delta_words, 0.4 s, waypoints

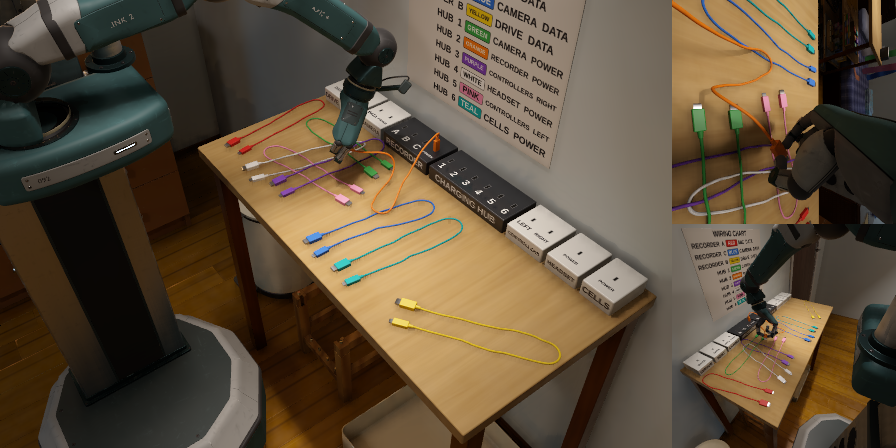R -34 838 1130, -28 87 42, -33 32 -89, 5, tips 17 32 107, 18 60 108, 6 45 63. Base. Camera 897, -3 68 73, 100 5 0

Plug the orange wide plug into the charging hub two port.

R left 35 down 7 away 41 tipnear 14 cw 10 tipleft 3 close 5t500503498i500495497m500500500 B500500500
